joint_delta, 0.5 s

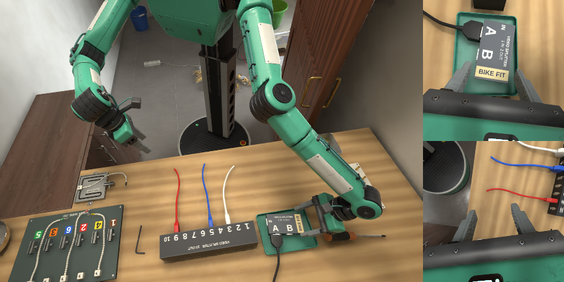R joints 66 2 -63 69 -102 95 -86, 605 117 244, -23 29 -93, 56 82 12, 60. L joints 70 29 121 46 -68 -93 35, 539 670 55, 30 -52 -80, -87 -49 -1, 75. Torso joints 806. Camera 850 552 830, -49 -33 -81, -48 87 -6

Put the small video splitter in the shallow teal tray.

R501500501500501501501500 L588494443587455434474515 T499
